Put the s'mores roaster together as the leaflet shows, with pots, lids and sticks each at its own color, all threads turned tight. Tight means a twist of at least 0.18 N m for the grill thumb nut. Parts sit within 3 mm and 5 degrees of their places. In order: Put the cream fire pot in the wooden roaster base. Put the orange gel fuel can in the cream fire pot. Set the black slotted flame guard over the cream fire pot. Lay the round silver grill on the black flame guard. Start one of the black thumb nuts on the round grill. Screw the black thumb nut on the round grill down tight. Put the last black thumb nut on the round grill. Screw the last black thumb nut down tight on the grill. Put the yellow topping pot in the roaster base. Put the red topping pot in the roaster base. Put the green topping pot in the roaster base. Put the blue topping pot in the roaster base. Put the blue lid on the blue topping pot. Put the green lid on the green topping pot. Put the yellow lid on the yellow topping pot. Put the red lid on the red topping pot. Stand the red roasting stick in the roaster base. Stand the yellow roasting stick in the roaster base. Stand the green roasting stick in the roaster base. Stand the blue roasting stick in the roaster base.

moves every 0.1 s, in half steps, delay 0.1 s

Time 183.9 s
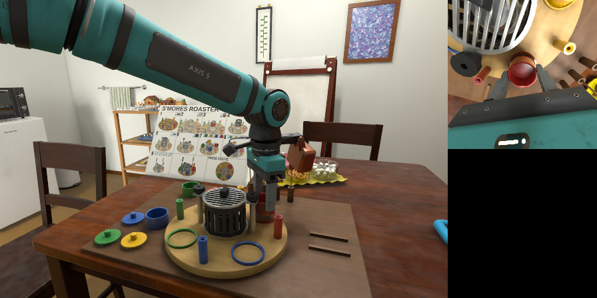C515 R528573388500600500471500596055

R496520500
hold
hold
hold
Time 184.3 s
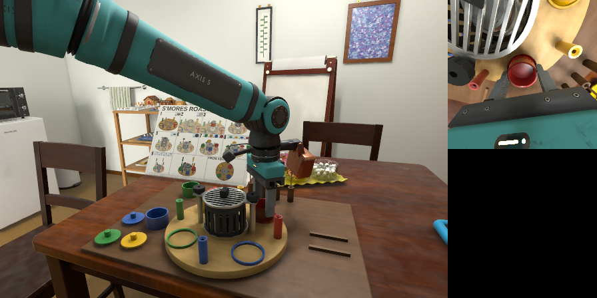C515 R528576388500600500471500596055

hold
R498498500500500500511
hold
hold
R498498498
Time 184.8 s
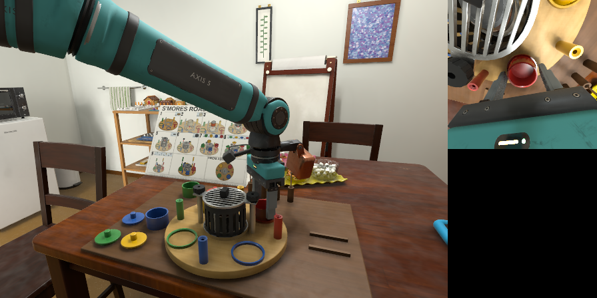C515 R528577388500600500471500596066

R498486498
R498468498
R498436500500494500500
R496404502500482500500
R489378505500466500500
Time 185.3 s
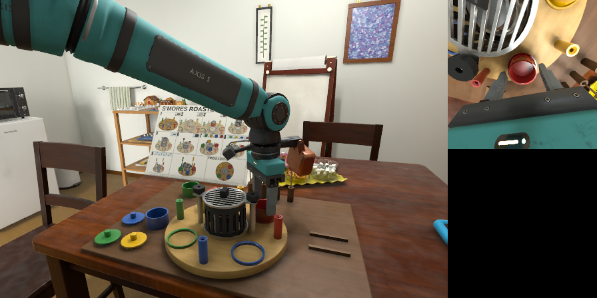C515 R528573388500600500471500596066

R483364510500450500500
R474362520500434500503
R463366531500424500500
R448380543500416500500
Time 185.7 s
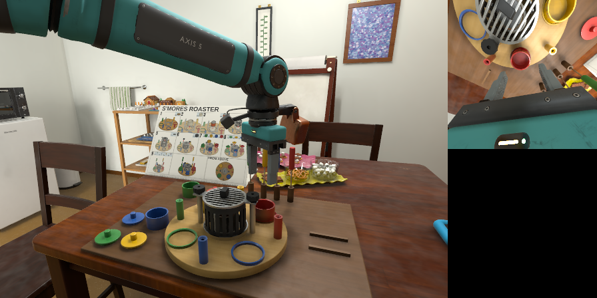C515 R526550390500600500445500583066

R429396556500412500500
R413422570500408500500
R400450581500404500500
R396478587500402500500
